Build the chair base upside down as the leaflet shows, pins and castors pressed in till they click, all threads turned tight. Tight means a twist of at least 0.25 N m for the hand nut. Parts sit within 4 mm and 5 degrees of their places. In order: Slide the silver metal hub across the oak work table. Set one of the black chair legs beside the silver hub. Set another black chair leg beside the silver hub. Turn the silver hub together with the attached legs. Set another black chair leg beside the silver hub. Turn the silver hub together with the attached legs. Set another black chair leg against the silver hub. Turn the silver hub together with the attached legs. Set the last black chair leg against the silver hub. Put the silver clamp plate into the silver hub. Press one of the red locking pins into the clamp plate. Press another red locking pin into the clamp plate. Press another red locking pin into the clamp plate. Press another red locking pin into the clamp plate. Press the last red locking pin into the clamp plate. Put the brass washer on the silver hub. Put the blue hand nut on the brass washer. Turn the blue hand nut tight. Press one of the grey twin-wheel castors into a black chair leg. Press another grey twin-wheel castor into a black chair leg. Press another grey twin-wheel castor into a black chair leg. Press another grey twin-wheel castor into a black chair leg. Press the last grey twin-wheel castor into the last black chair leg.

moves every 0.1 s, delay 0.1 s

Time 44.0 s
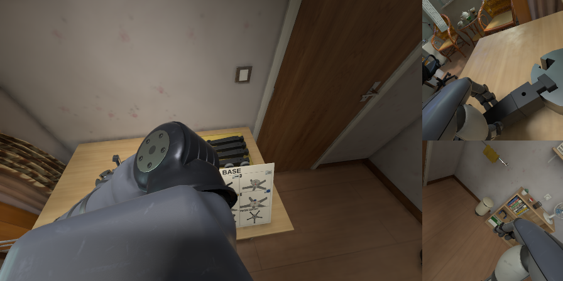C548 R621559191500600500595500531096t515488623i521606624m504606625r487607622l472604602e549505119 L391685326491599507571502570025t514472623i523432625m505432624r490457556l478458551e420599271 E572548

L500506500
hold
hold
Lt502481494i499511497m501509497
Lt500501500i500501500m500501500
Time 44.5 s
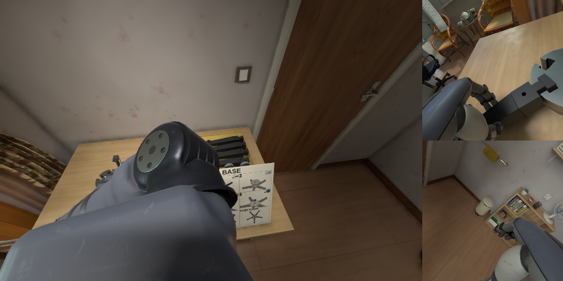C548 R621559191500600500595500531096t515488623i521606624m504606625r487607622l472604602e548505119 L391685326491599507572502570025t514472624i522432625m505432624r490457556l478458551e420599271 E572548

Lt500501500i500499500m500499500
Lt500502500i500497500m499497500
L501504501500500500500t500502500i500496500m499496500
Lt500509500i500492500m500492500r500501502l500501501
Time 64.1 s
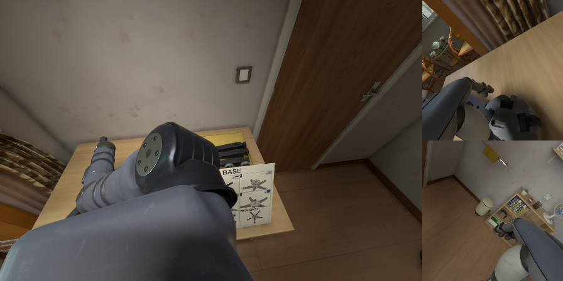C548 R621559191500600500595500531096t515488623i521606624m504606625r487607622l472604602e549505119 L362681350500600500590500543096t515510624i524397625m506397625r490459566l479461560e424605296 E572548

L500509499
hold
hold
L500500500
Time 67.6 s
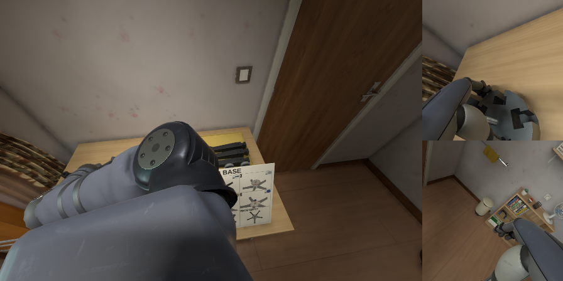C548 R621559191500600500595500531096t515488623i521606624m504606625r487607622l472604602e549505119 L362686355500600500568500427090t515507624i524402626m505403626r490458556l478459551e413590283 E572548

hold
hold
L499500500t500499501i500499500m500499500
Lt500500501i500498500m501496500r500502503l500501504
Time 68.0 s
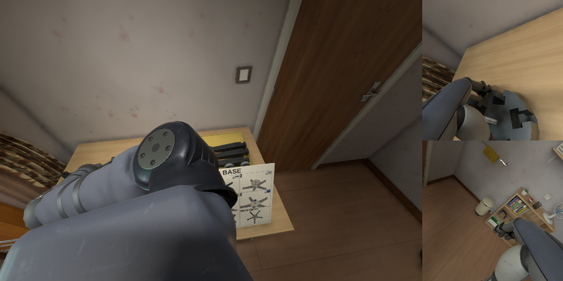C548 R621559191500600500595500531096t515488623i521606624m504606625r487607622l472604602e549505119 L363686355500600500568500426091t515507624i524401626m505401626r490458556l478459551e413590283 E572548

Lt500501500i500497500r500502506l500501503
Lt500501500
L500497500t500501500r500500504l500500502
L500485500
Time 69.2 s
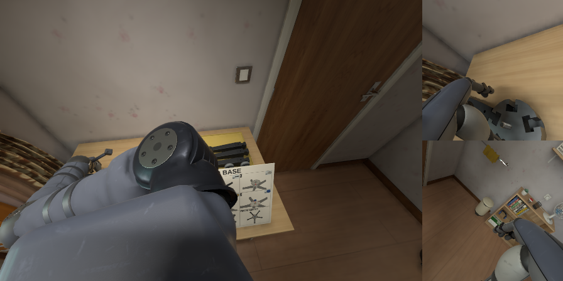C548 R621559191500600500595500531096t515488623i521606624m504606625r487607622l472604602e549505119 L362672355500600500568500426096t515509624i524399626m506397626r490460566l478460558e412586274 E572548

L529499522500503499500t500487501i500509500m500511500e513525500
L542498532500504499500t500488500m500511500e520535504
L548498537500505499500t500491500m500511500e518532510
L551498541500506499500t500492499i500506499m500512500
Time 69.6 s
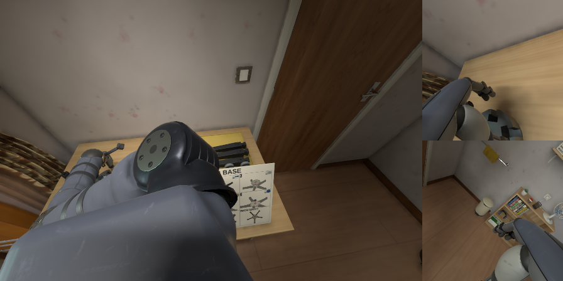C548 R621559191500600500595500531096t515488623i521606624m504606625r487607622l472604602e549505119 L376672365502600500564499423074t515497625i523408626m506408626r490460566l479461560e417596275 E572548

L551499541500506499500t500489500i500509500m500512500
L551499541500506498500t500490500i500510500m500512500
L551499540499507498500t500491500i500510500m500505500
L552498540499507498500t500498500i500509500m500504500
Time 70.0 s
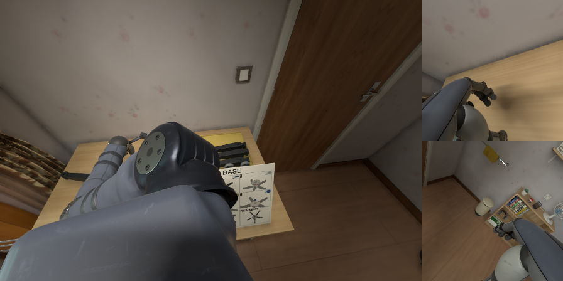C548 R621559191500600500595500531096t515488623i521606624m504606625r487607622l472604602e549505119 L401671385504600499556497417049t515485625i523419626m506423626r490460566l479461560e422604287 E572548

L552498540500507498500t500498500i500505500
L552498541500507498500t500498499i500502499m500503499
L551498540499507499500t501486498i500506499m500507498r500500498l500500498
L551498540499507499500t500499500i500501500m501500500r501500500l500501500
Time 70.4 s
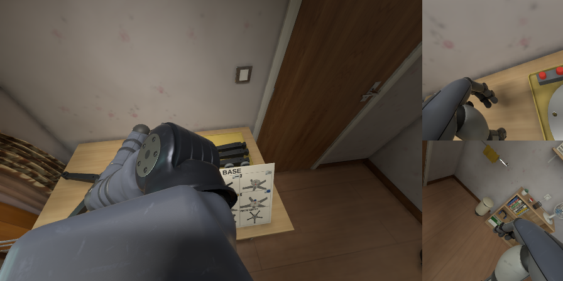C548 R621559191500600500595500531096t515488623i521606624m504606625r487607622l472604602e549505119 L420670400506600498548496412042t515482624i523424625m506425625r490460566l479461560e426608297 E572548

L551499540500506498500r500500501
L548498537500506498500i500497500m500497501r500500501l500500501
L543498533500505499500
L534498527500503500500
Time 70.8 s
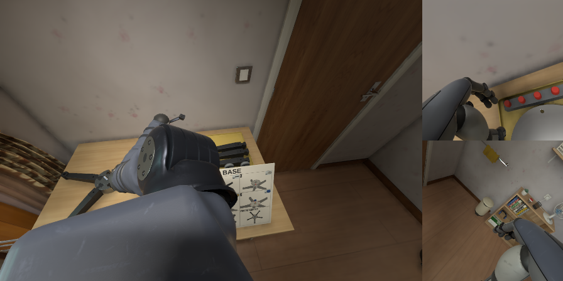C548 R621559191500600500595500531096t515488623i521606624m504606625r487607622l472604602e549505119 L441669416508600497539494408041t515481624i523425625m507425625r490460566l479461560e434610314 E572548

L525499520500502499500
L513499510
L504499503
hold
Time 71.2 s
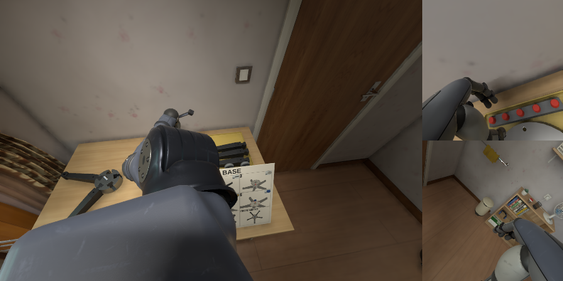C548 R621559191500600500595500531096t515488623i521606624m504606625r487607622l472604602e549505118 L450669423508600496537493407042t515482625i523424625m506425625r490460566l479461560e439610323 E572548

hold
hold
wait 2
L500500499
hold
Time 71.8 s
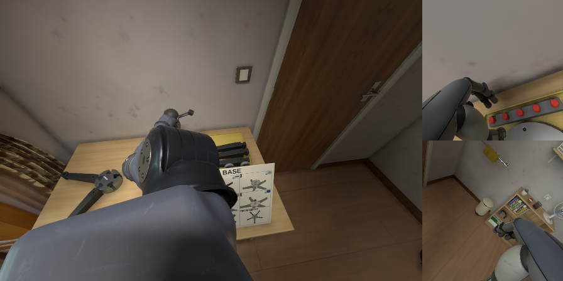C548 R621559191500600500595500531096t515488623i521606624m504606625r487607622l472604602e549505119 L450669423509600496537494407042t515482625i523424625m506425625r490460566l479461560e440611323 E572548

hold
hold
Le493492502
Le484482506
Le480475509
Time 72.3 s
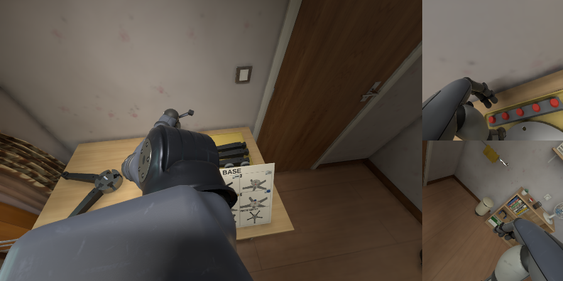C548 R621559191500600500595500531096t515488623i521606624m504606625r487607622l472604602e549505119 L450669423509600497537494407042t515482625i523424625m506425625r490460566l479461560e438610323 E572548

Le481473511
Le483472512
Le485471513
Le489474513
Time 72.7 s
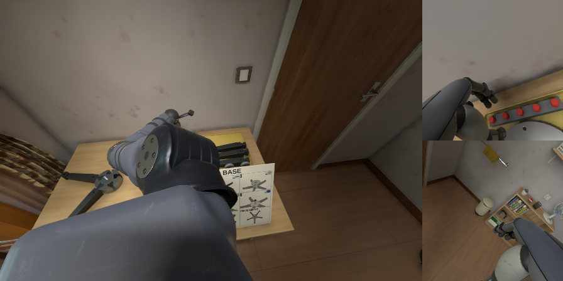C548 R621559191500600500595500531096t515488623i521606624m504606625r487607622l472604602e549505119 L450669423508600497537494407042t515482625i523424625m506425625r490460566l479461560e431599327 E572548

hold
hold
hold
L514499503500501500500
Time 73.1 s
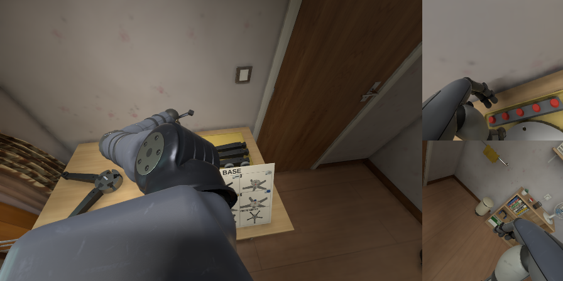C548 R621559191500600500595500531096t515488623i521606624m504606625r487607622l472604602e549505119 L450669423509600497537494407042t515482625i523424625m506425625r490460566l479461560e428592330 E572548

L530499506500502500500
L546499509500504500500e517503518
L554499509499505499500e521503521
L558498506499505499500e522505519
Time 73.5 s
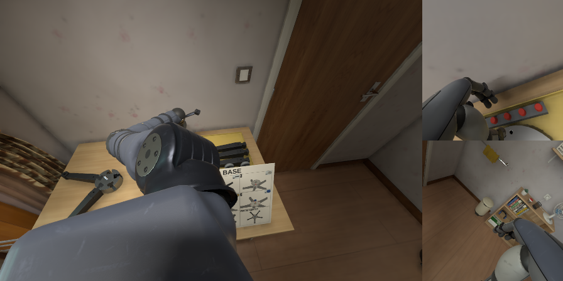C548 R621559191500600500595500531096t515488623i521606624m504606625r487607622l472604602e549505119 L462669425509600496534493406042t515482625i523424625m506425625r490460566l479461560e432593335 E572548

L558499501499505499500e522507516
L558498496500505499500e521507514
L557498492500505498500e521506512
L557498489499506498500
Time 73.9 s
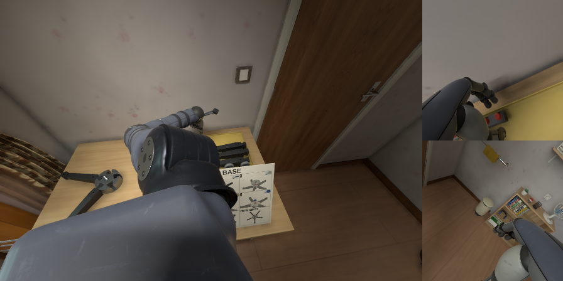C548 R621559191500600500595500531096t515488623i521606624m504606625r487607622l472604602e549505119 L486668425510599494527492404042t515482625i523424625m506425625r490460566l479461560e441596342 E572548

L556498486499506499500
L555498482499506499500
L552500478499505499500
L546503476499504498500
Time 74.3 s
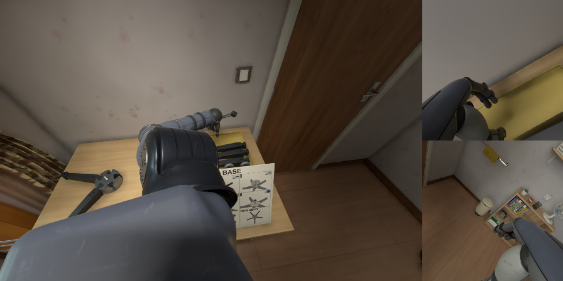C548 R621559191500600500595500531096t515488623i521606624m504606625r487607622l472604602e549505119 L510668419511599493519491402042t515482625i523424625m506425625r490460566l479461560e451599345 E572548

L539506478499503499500
L526513485500502499500
L514517492500502499500
L505513497
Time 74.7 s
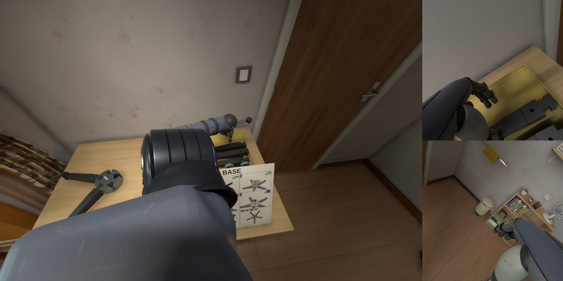C548 R621559191500600500595500531096t515488623i521606624m504606625r487607622l472604602e549505119 L527672410512599492514490401042t515482625i523424625m506425625r490460566l479461560e460606345 E572548

L501504499
hold
hold
hold
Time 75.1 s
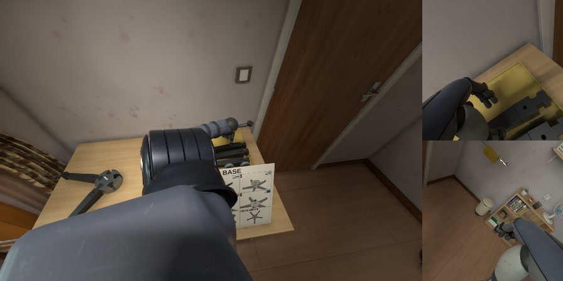C548 R621559191500600500595500531096t515488623i521606624m504606625r487607622l472604602e549505118 L528674410512599491513490401042t515482625i523424625m506425625r490460566l479461560e460607344 E572548

hold
L500514501
L500527501e510508498
L500529500
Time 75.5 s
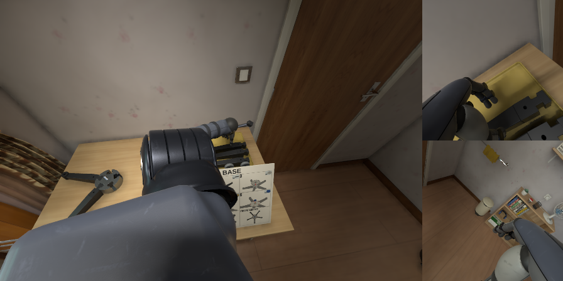C548 R621559191500600500595500531096t515488623i521606624m504606625r487607622l472604602e549505119 L528676410512599491513490401042t515482625i523424625m506425625r490460566l479461560e461607344 E572548

L501521500
L500511500
L500503500
hold
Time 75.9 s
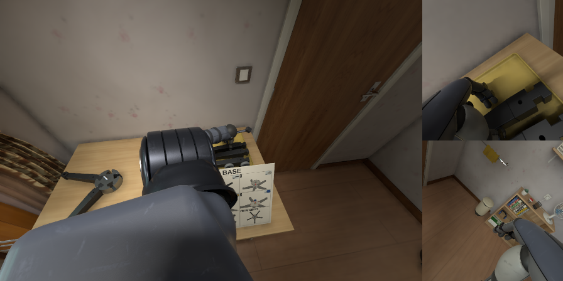C548 R621559191500600500595500531096t515488623i521606624m504606625r487607622l472604602e549505119 L528685410512599491513489401042t515482625i523424625m506425625r490460566l479461560e464610342 E572548

hold
L500500499t500494500i500504500m500504500
L500500498t500488500i500511500m500511500
L500500497t500494500i500511500
L500500498t501491498i500501500m500502499r500500499l500500499
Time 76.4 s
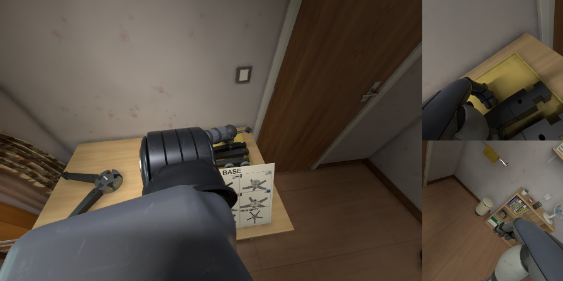C548 R621559191500600500595500531096t515488623i521606624m504606625r487607622l472604602e549505119 L528685409512599491513489401035t515479625i523429625m506429625r490460566l479461560e464610342 E572548

Lt502478493i499504498m500505496r500500497l500500498
L500500499t504464485i498512495m499512493l501500497
Lt504464484i498517494m499516492r500500497
Lt504464484i498521493m499521491r500500497l501499497
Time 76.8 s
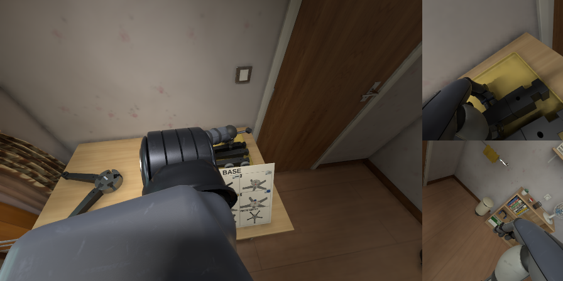C548 R621559191500600500595500531096t515488623i521606624m504606625r487607622l472604602e549505119 L528685409512599491513490401027t515472623i523430625m506431625r490460564l478461558e464610342 E572548

Lt504465485i498522493r500500497
Lr500500497l500500498
Lm499520492r500500497l500500498
hold
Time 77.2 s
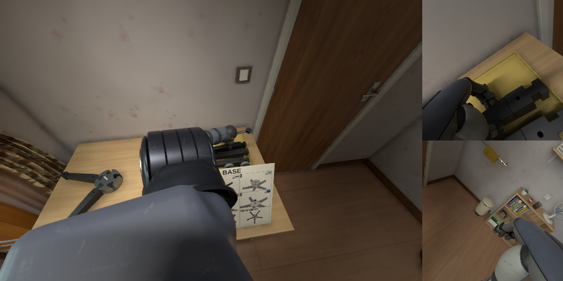C548 R621559191500600500595500531096t515488623i521606624m504606625r487607622l472604602e549505119 L528685409512599491513490401026t515472624i524431625m506432624r490460561l479460555e464610342 E572548

Li498520494r500499497l500499498
hold
hold
Li497520493r500499499l500499499
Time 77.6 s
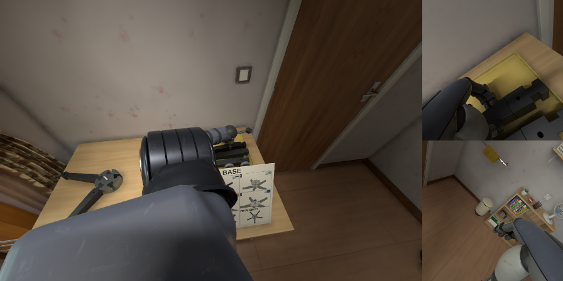C548 R621559191500600500595500531096t515488623i521606624m504606625r487607622l472604602e549505119 L528685409512599491513490401026t515472624i523431625m506432625r490459557l478459552e464610342 E572548

hold
hold
Lr499499499
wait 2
L500485500
L499468499500499500500
L494452498500497500500
